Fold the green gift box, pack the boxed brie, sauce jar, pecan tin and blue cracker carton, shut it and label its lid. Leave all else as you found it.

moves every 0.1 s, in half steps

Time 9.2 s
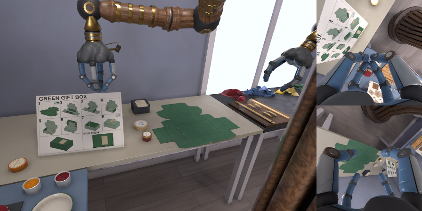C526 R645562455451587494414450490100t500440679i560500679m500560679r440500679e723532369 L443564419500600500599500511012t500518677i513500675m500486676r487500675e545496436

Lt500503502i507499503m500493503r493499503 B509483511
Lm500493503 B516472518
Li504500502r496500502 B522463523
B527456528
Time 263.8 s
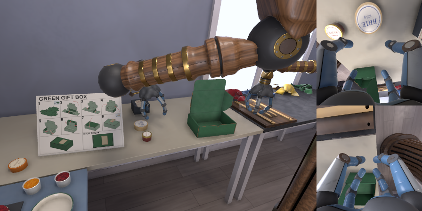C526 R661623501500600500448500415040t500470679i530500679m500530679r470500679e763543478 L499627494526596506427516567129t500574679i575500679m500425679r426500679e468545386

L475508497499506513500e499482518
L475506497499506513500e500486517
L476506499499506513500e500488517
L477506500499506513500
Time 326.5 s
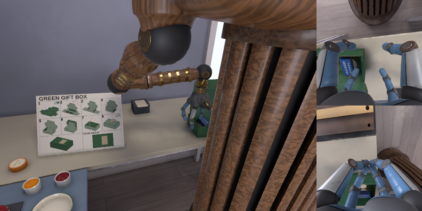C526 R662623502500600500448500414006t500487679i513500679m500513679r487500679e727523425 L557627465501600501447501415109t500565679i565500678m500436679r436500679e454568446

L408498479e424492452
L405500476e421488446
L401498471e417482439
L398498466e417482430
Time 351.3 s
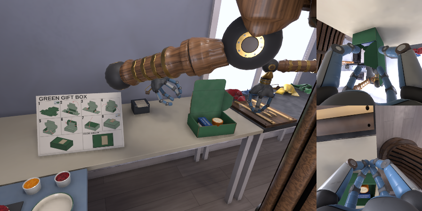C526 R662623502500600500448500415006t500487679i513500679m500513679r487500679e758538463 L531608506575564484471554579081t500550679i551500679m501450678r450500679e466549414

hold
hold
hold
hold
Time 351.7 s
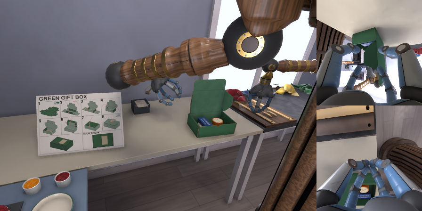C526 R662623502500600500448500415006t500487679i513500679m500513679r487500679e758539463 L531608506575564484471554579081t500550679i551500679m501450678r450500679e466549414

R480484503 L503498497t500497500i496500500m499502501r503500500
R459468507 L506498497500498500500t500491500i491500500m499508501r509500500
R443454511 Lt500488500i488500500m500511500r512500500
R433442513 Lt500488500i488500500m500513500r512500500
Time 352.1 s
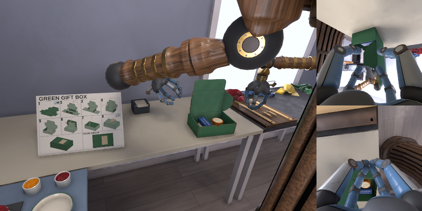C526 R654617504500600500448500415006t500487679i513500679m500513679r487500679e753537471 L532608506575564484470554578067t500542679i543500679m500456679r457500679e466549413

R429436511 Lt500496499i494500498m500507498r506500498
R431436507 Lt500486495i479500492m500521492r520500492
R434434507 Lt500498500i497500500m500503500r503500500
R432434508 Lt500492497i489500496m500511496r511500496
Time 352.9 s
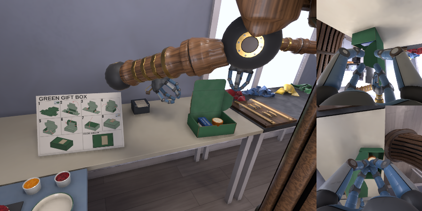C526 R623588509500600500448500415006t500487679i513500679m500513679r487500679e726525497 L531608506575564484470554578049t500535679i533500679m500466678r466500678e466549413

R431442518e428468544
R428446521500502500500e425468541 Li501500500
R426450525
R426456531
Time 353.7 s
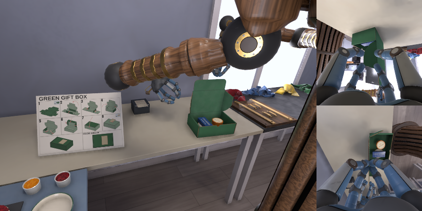C526 R596571520501600500447500415006t500487679i513500679m500513679r487500679e698514509 L531608506575564484470554578050t500535679i535500679m500466679r466500679e466549413

hold
hold
hold
hold
L503498497
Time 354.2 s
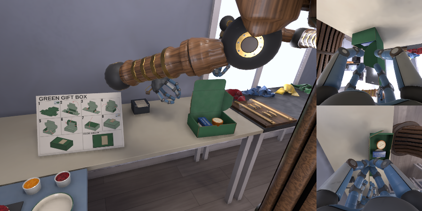C526 R596571520500600500447500415006t500487679i513500679m500513679r487500679e699514509 L531608506575564484470554578050t500535679i535500679m500466679r466500679e466549413

R504498499 L506498497
hold
hold
hold
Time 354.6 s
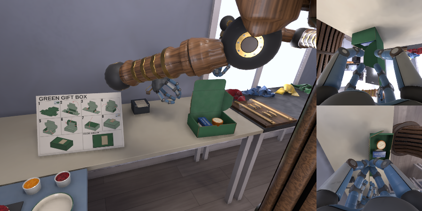C526 R596571520500600500447500415006t500487679i513500679m500513679r487500679e699514509 L532608506575564484470554578050t500535679i535500679m500466679r466500679e466550413

R503512497
R504526496e504512499
R506530492
R506528486
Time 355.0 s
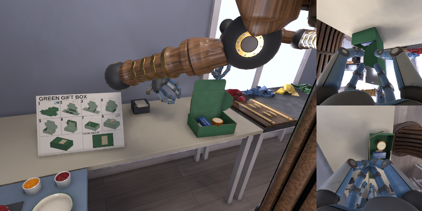C526 R597576519500600500447500415006t500487679i513500679m500513679r487500679e700516509 L532608506575564484470554578050t500535679i535500679m500466679r466500679e466549413

R509518472
R514518460
R514522460r497498503
R514526466r495497504
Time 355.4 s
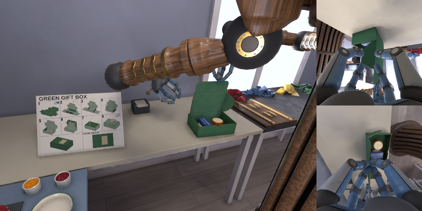C526 R598578512499600501447500415008t500487679i513501680m502515680r493503675e702519508 L532608505575564485470554578050t500535679i535500679m500466679r466500679e466549413

R511538475m498497499r494496505
R510550484r492495506e503524497
R510562487501500499500i497498499r490494507e504528496 L501500501
R509560486506500500500r490493506e506530494
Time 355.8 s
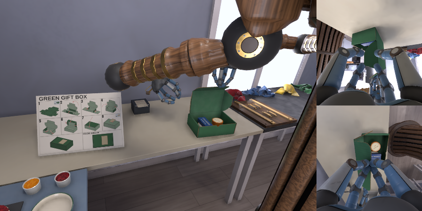C526 R600586507500600501447500415009t500487680i513501679m501515681r490500679e704523507 L532609506575564484470554578050t500535679i535500679m500466679r466500679e466550413

R507552484517500503500m499496498e510526493
R507544484530500507500e514518492
R504536487537500509500i497498498e511510494
R503532492537500509500i498499499
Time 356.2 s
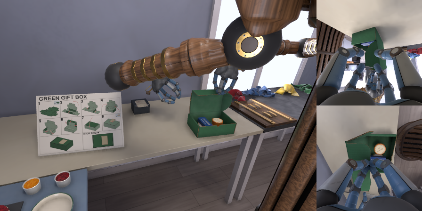C526 R600596505495598520447514416007t500487680i512500679m500513679r487499680e707527505 L532608505575564484470554578050t500535679i535500679m500466679r466500679e466550413

R501530496535500507500i499500499r496498501
R501528499535500507500m500499500r496499501
R501528499537500509500
R501526499535500507500
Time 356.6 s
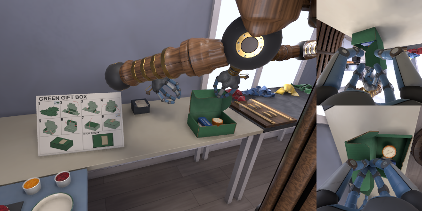C526 R600602506489588546446533423006t500487680i513500679m500512679r486498680e707531505 L532608506575564484470554578050t500535679i535500679m500466679r466500679e466550413

R501522499530500507500i499500500r498500501
R500518500523500506500
hold
R500504500504502501500r499501500
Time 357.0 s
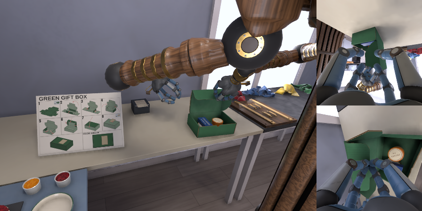C526 R600605506485579559444543429006t500487679i513500679m499512680r486498680e705534505 L532608506575564484470554578050t500535679i535500679m500466679r466500679e466550413

Rr499502500
Rr500502500
R503498497499500499500t500499499i502500499m501502499r497502500
R507488482496500499500t500492499i508500499m501508499r491501500
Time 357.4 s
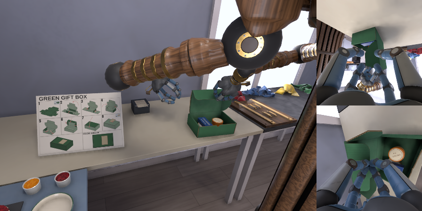C526 R600605506486579560444543430006t500487679i513500679m500513679r486500679e704535505 L532608506575564484470554578050t500535679i535500679m500466679r466500679e466550413

R510476465492498497500t500487500i513500500m500513500r483501500
R516470456486494500500t500483500i517500500m500517500r476501499
R521472459480492506500t500482500i516500501m500517501r475501499
R528484472476486510500t500485500r489500500
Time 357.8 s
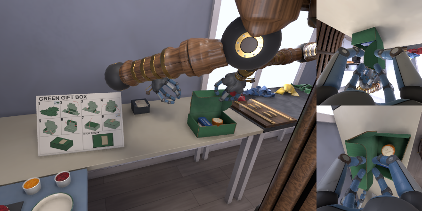C526 R603600498483584551446535424039t500470678i528500678m500529679r465501678e710532503 L531608506575564484470554578050t500535679i535500679m500466679r466500679e466550413

R533494485473482513500t500489500m500506500r499499501
R533496490472480517500m500502500r505499501
R534498492472480517500
R535498496472480517500t500500501
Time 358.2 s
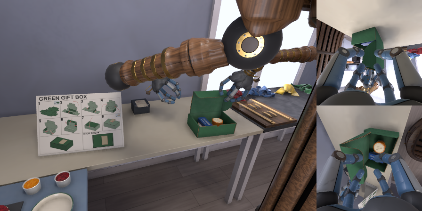C526 R609599494468590530455514412055t500460678i534500679m500534679r464500679e734529491 L532608506575564484470554578050t500535679i535500679m500466679r466500679e466550413

R537496500472480517500t500501501
R540498506472480517500t500502501
R544498510473480518500t500502501
R549498521473480518500t500502501
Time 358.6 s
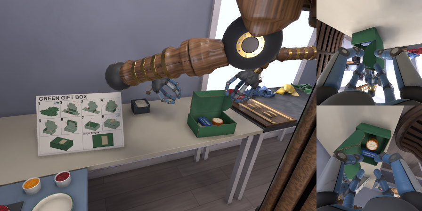C526 R617599494455589506469490405053t500462679i534500679m500535679r465500679e752523476 L532608506575564484470554578050t500535679i535500679m500466679r466500679e466550413

R554500534472482517500t500503500
R559504554472482517500
R562508568475482517500
R558514578477484514500
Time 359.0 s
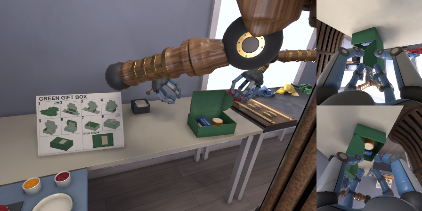C526 R630600505445581481485468406050t500465679i534500679m500535679r465500679e759527467 L532608506575564485470554578050t500535679i535500679m500466679r466500679e466550413

R549518586479484513500
R541526586479484513500e453546544
R532530584480486511500e443538554
R522528571482486510500e436534558
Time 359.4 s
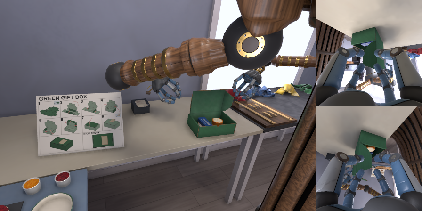C526 R640605524440570461501452412050t500465679i534500679m500535679r465500679e750538473 L532608506575564484470554578050t500535679i535500679m500466679r466500679e466550413

R514526554486488508500
R507516530493492504500
R501504507497498500500
hold
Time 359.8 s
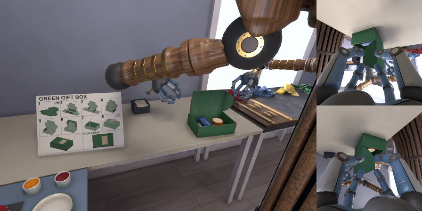C526 R642608532439564452508445417050t500465679i534500679m500535679r465500679e742543480 L532608506575564484470554578050t500535679i535500679m500466679r466500679e466550413

hold
hold
hold
hold
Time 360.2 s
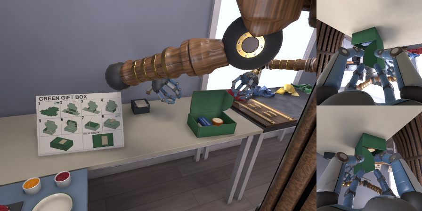C526 R642608531440564453508446416050t500465679i534500679m500535679r465500679e742542480 L532608506575564484470554578050t500535679i535500679m500466679r466500679e466550413

R497498497
hold
hold
hold
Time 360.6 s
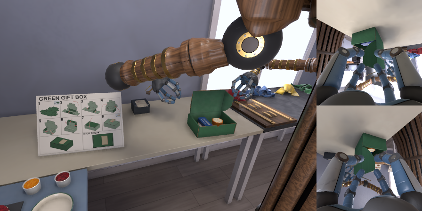C526 R642608531440564453508446416050t500465679i534500679m500535679r465500679e742542480 L532608506575564484470554578050t500535679i535500679m500466679r466500679e466550413

R483498491 L517498500
R465498487 L535498504
R449498483e479502518 L551498506e516502521
R441498480e476500521 L561498507e517500525
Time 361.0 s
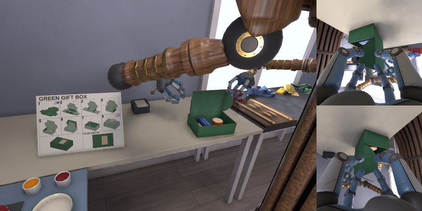C526 R633608529440564453508446416050t500465679i534500679m500535679r465500679e740543481 L541608507575564484470554578050t500535679i535500679m500466679r466500679e467550415

R436498479e473506521 L565500506e520504526
R439500476e473510518 L562500506e520508523
R449502469e483510511 L555502493e514512514
R463508460e493512501 L545508477e506514497
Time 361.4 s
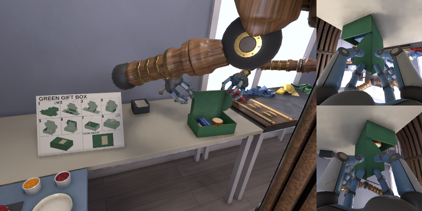C526 R621609523440564452508446416050t500465679i534500679m501534679r465500679e737544484 L554609507575564484470555578049t500535679i535500679m501466678r466500679e470551419

R486510452e507514487 L533512462
R504514448e518514479 L519516451
R513524448m499501500e520518475 L511524449
R511530452r501501500e516520476 L509530452m498498501r500499500
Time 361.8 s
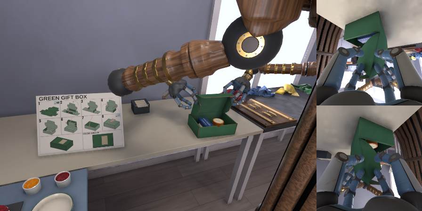C526 R622614512440564453508446416050t500465679i534500679m501535679r464499679e741547479 L558614497575564485470554578050t500535679i535500679m501466679r464501679e468555412

R510536456 L507536456
R510540459501498499500m498501500 L506540458501502501500
R510538459504498493500r502501500 L506540458501502507500m498500500r502499500
R510534462509500489500r503501500e511490494 L506534460503500514500m497500500r503499500e489494486
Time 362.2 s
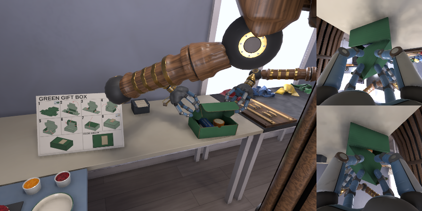C526 R624623504442567454507448415051t500465679i534500679m500535679r463501679e745551473 L559623489573567485468552579051t500535679i535500679m501465679r463500679e467560405

R510526467516500482500 L504526467506500525500
R507518473521500473500m498500501 L504518473507500533500m497500500r504500499
R504512479523500469500r504499499 L504514479507500535500r505500498
R503512483523500469500 L504512484507500535500
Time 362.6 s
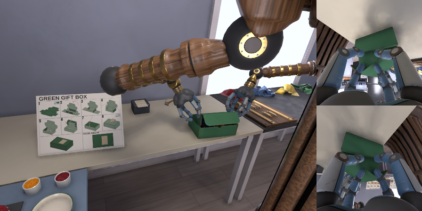C526 R626627499456583466497461408050t500465679i534500679m500535679r464501680e747541476 L560628484555583489457539581050t500535679i535500679m501466679r464499679e463552406

R501510487520500475500r505499498e479442541 L504510487506500531500r505501498
R500504492514500483500 L503504492504500524500
R500490506503500497500 L497488506501500504500m497499501e501482516
R500474523491500508500 L489474520497500486500
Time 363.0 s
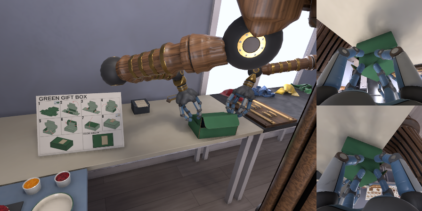C526 R627627500463588471495467406050t500465679i534500679m499535679r467500678e744532481 L559627484546588491453533582050t500535679i535500679m499465679r468500678e462545411

R501466541484500518500m498501500 L477464537494500475500r499500500
R503466554482498524500m501500500r500499500 L470462547493500470500m498499500r498500501
R500472565482496524500e480542503 L470454547497496477500m501500500e506512503
R493482572483496520500r498500501e459536524 L480444540501492490500m502500499r498500501e497486506
